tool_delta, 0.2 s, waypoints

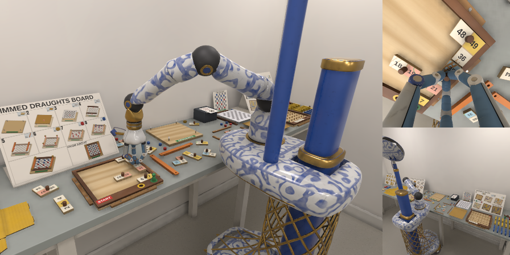R -219 505 899, -3 100 0, 66 2 75, 6, tips 0 -11 145, 10 6 146, -10 6 145. Base. Camera 542, 1 36 93, 100 -3 0

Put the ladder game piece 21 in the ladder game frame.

R500501505500500500494t500512494i484491490m515491490 B500500500
